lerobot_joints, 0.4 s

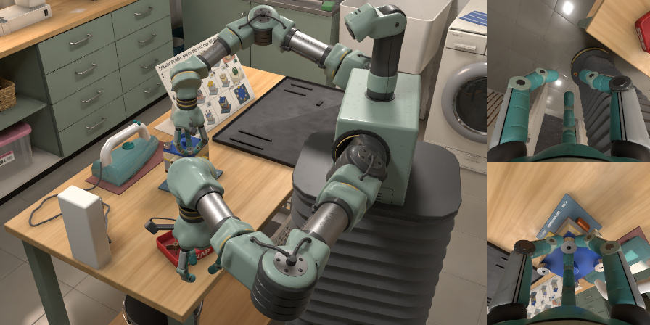R joints 109 19 -123 84 -91 79 -147, 557 -114 161, 0 0 -100, 100 0 0, 20, tips 0 -18 146, 15 9 146, -16 9 146. L joints 116 82 -105 127 -121 119 -40, 336 403 225, 0 0 -100, 71 -70 0, 37, tips 0 27 146, 23 -13 146, -23 -13 146. Torso joints 433. Base. Camera 14 1153 1060, 23 -79 -57, -96 -28 0
{"right_j1.pos": 108.8, "right_j2.pos": 19.3, "right_j3.pos": -122.6, "right_j4.pos": 84.2, "right_j5.pos": -90.9, "right_j6.pos": 79.2, "right_j7.pos": -147.1, "right_grip.pos": 14, "right_thumb_x.pos": 0.0, "right_thumb_y.pos": -17.7, "right_thumb_z.pos": 146.0, "right_index_x.pos": 15.2, "right_index_y.pos": 9.4, "right_index_z.pos": 146.3, "right_middle_x.pos": -16.3, "right_middle_y.pos": 9.0, "right_middle_z.pos": 146.1, "left_j1.pos": 116.3, "left_j2.pos": 82.0, "left_j3.pos": -105.2, "left_j4.pos": 126.9, "left_j5.pos": -121.2, "left_j6.pos": 119.1, "left_j7.pos": -39.9, "left_grip.pos": 26, "left_thumb_x.pos": 0.0, "left_thumb_y.pos": 26.9, "left_thumb_z.pos": 146.2, "left_index_x.pos": 23.0, "left_index_y.pos": -13.1, "left_index_z.pos": 146.3, "left_middle_x.pos": -23.3, "left_middle_y.pos": -13.3, "left_middle_z.pos": 146.5, "t1.pos": 433.5, "forward.pos": 0.0, "left.pos": 0.0, "turn_left.pos": 0.0}

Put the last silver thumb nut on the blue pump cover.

{"right_j1.pos": 108.7, "right_j2.pos": 19.1, "right_j3.pos": -122.9, "right_j4.pos": 83.9, "right_j5.pos": -90.6, "right_j6.pos": 79.0, "right_j7.pos": -141.3, "right_grip.pos": 3, "right_thumb_x.pos": 0.0, "right_thumb_y.pos": -8.4, "right_thumb_z.pos": 142.6, "right_index_x.pos": 3.1, "right_index_y.pos": 2.1, "right_index_z.pos": 140.0, "right_middle_x.pos": -3.3, "right_middle_y.pos": 3.0, "right_middle_z.pos": 139.1, "left_j1.pos": 116.3, "left_j2.pos": 82.0, "left_j3.pos": -105.2, "left_j4.pos": 126.9, "left_j5.pos": -121.2, "left_j6.pos": 119.1, "left_j7.pos": -39.9, "left_grip.pos": 26, "left_thumb_x.pos": 0.0, "left_thumb_y.pos": 26.3, "left_thumb_z.pos": 146.2, "left_index_x.pos": 23.0, "left_index_y.pos": -13.2, "left_index_z.pos": 146.2, "left_middle_x.pos": -23.3, "left_middle_y.pos": -12.7, "left_middle_z.pos": 146.4, "t1.pos": 433.5, "forward.pos": 0.0, "left.pos": -0.1, "turn_left.pos": 0.0}
